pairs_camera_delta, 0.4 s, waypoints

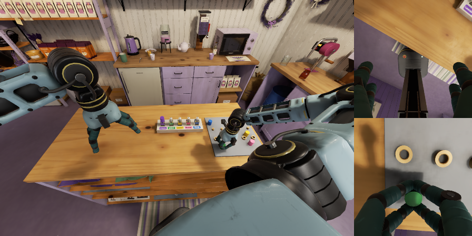R 263 153 672, 0 69 73, 99 -11 11, 0, tips 19 -5 131, 19 6 131, -19 7 130, -19 -5 130. L -200 57 390, 0 68 73, 84 -40 37, 112, tips 19 66 131, 19 -66 131, -19 -66 131, -19 66 131. Head -33 47. Camera 636, 0 -69 -73

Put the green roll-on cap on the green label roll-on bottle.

R: position x=-45 y=-42 z=-10 rotation rx=+0.2 ry=-9.0 rz=-9.6 thumb thumb_x=-1 thumb_y=+11 thumb_z=-5 index index_x=+0 index_y=-17 index_z=-8 middle middle_x=+0 middle_y=-15 middle_z=-7 ring ring_x=+0 ring_y=+15 ring_z=-8 | L: position x=+0 y=+0 z=+0 rotation rx=+0.0 ry=-0.1 rz=-0.1
